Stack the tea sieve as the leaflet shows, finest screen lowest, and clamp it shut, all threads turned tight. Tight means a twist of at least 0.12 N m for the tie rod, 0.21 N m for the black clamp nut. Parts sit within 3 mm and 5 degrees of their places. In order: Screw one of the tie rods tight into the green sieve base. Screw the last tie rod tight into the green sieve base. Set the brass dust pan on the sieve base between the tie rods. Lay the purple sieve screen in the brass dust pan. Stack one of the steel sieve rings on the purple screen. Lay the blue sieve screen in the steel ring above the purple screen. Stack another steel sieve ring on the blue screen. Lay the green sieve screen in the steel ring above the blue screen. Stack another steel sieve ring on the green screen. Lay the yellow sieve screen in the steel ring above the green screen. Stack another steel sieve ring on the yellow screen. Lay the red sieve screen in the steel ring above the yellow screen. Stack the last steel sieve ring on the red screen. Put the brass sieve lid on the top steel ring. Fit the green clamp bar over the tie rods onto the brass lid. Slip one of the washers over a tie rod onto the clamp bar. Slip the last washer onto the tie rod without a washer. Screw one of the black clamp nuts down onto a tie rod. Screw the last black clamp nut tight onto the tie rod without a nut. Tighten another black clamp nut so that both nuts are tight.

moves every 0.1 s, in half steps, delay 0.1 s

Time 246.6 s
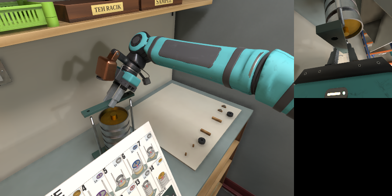C534 R461583369444569454563500423028

R510506488
R505514494
R504520498
R504524498
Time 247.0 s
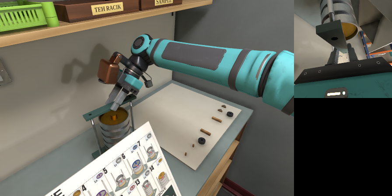C534 R463584367444569454563500423028

R503528500
R501528498
R501526498
R501516498
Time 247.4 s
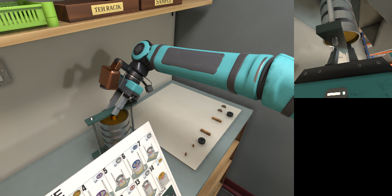C534 R463590367444569454563500423028

hold
hold
R503498500500500500517
R503494500
